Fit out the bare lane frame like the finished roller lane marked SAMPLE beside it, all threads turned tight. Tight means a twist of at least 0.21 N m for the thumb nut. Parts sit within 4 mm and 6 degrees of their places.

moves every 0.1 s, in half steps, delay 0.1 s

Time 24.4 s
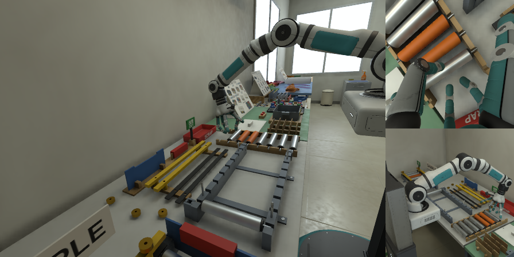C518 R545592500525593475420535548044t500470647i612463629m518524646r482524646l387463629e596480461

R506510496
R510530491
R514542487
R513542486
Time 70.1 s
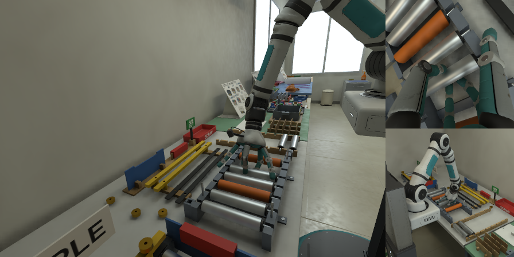C518 R541597401475587457545550574030t500475646i596468642m513518646r486518645l411471645e598450420

Rt500512494m500491496r500494498
Rt500510495i502500498m499493497r500495498
Rt500503498i501500499m500498499r500498499
Rt500499500i501500500m501500500r500501500
Rm501501500
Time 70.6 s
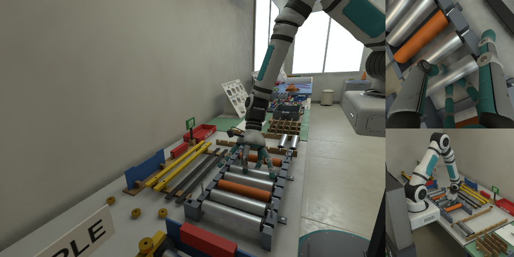C518 R541598401475587457545550574031t500474646i594469644m513518646r485518645l411471645e598450420

R503500499r499501500
Rt500499500m501501500
Rt500497500i503499498m503503500r497503500l497499499
R504498502t500496500i502499499m503504500
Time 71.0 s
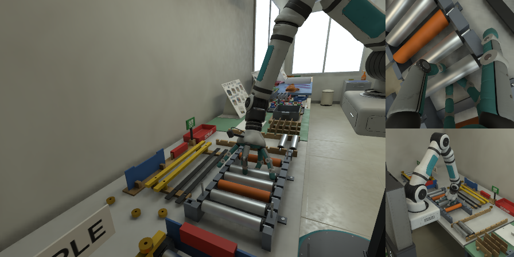C518 R541598400475587457545550574035t500473647i597469642m514519646r485519645l411471645e597450420

Rt500498500i504498497l494498497
Ri508497494m502503500r499502501l488496493
R504494502i506498496r500502501l487496492
R507472509i510497492r500502501l489497492
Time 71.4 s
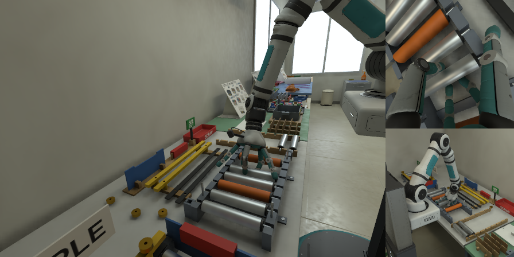C518 R541598401475587457545550574042t500470647i601466639m517523646r482522646l401468640e597450420

R513450521500498500500i508498493l494498495
R524436532502488501500l496499496
R536438543506474502500i505499496l495498495
R551462560508462501500l496499496
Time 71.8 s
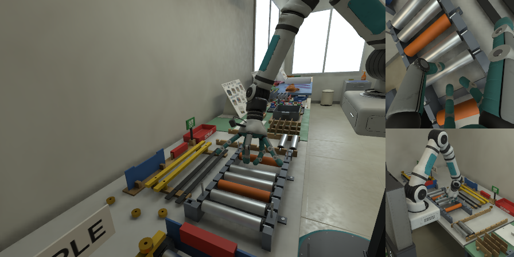C518 R545588405477587456540549577043t500470647i610464632m518524646r483524646l396466637e604444421

R561488576510452502500l495498496
R565502582508448501500
R567504583508446501500l496499497
R567506583506446500500l496499496
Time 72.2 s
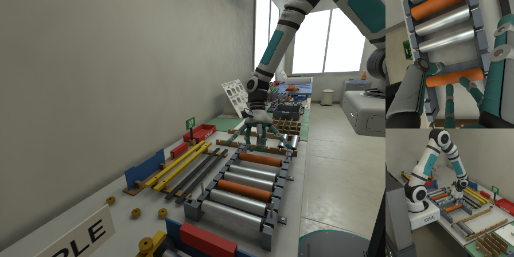C518 R557585421490589456511545589043t500470647i613464629m518524646r483524646l392465634e611441427

R568506581504446502500l496499496
R568506581502444501500l496499496
R567504583499444502500l497499497
R567506583496446500500
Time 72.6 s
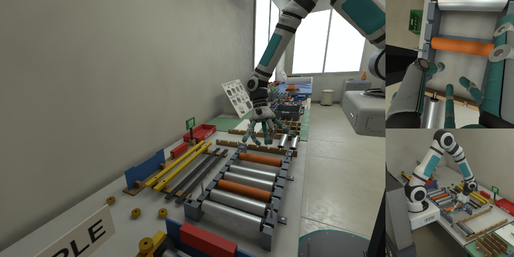C518 R572586438506590457474543587043t500470647i613464629m518524646r483524646l388464630e613442436

R569506583496446500500
R567506583493446501500
R567506583491446501500
R566508580489448500500
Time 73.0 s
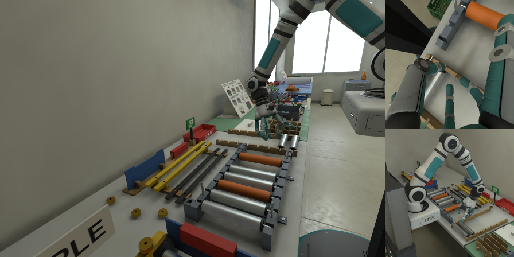C518 R586587456521588458443546568043t500470647i613464629m518524646r483524646l387464629e615446445

R560514573489452500500
R542526550492466499500
R522534525496482498500
R508524508498492499500
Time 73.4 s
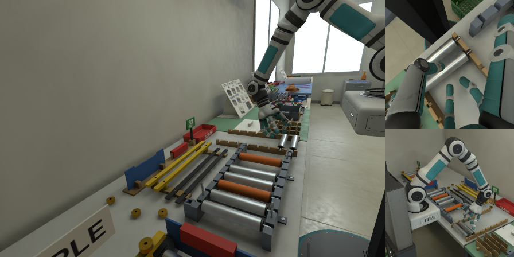C518 R597591469533585459427550546043t500470647i613464629m518524646r483524646l387463629e615451454

R504508502
hold
hold
R508518490
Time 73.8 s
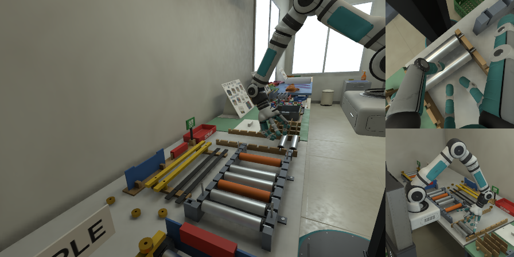C518 R597593469534585460426550544043t500470647i613464629m518524646r483524646l387463629e614454456

R516536483502500501500
R519542480
R516534483
R509520489
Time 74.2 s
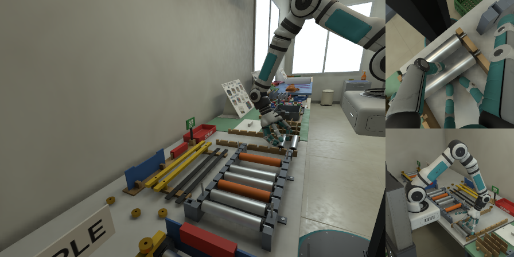C518 R600600466534585460426550545043t500470647i613464629m518524646r483524646l387463629e612456457

R504506495
hold
Rr499502501
Rt500502500r500500501
Rt500505500m497497500r502497500
Rt500505500r503497500
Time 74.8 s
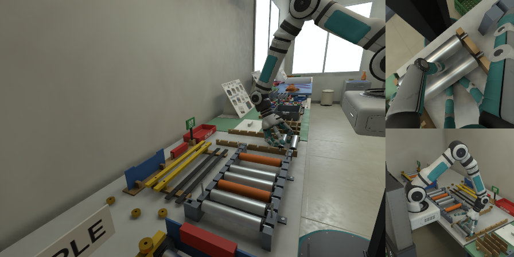C518 R601602465534586461426550545043t500470647i613464629m518524646r483523646l387463629e611457457

Rt500505500m497497500r503496500
Rt500501500m501500500r501500500
Rt500509496i498500501m496494497r504494497l502501502
Rt500516491i495501504m492488493r508488493l505501504
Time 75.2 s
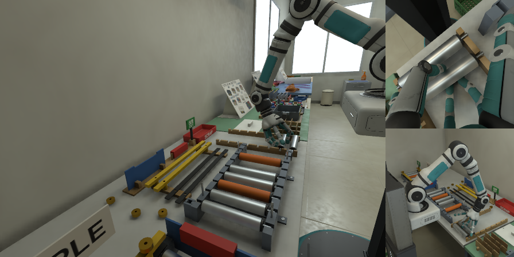C518 R601602465534586461426550545035t500475647i613464629m515521646r485520647l387463629e611457457

Rt500518490i494502505m491487493r509486492l506502505
R502494501i494502505l506502505
R500472500500502500500i494502505m494489494l506502505
R496446494503504499500t500516492i494502505m496489495r505487494l506502505
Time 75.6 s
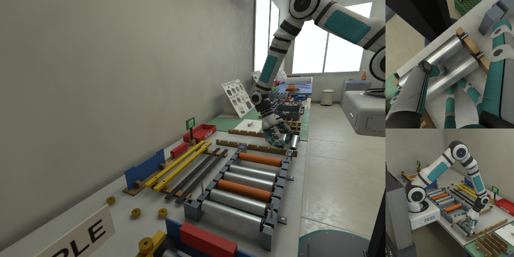C518 R601602465534586461426550545029t500477646i607465634m512519645r488519645l391464632e611457457

R481428477512516498500t500515492i494502504l506502504
R465424459520528500500i494502504m497489496r504487494l506502504
R452442445526538500500i494502504l506502504
R444464437529544499500t500514493i493502504m498490496r503488494l506502504
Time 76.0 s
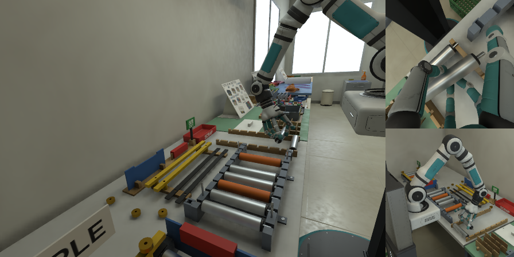C518 R596589461530588464432546557029t500477646i599468640m512519645r488519646l399467638e616446448

R441478434528548501500l507502504
R440480436529550503500t500513494m499490496r502488495l507502504
R442482437526550506500i496501502m499491496l506502503
R442482437525550508500t500513494r501489496l505502503
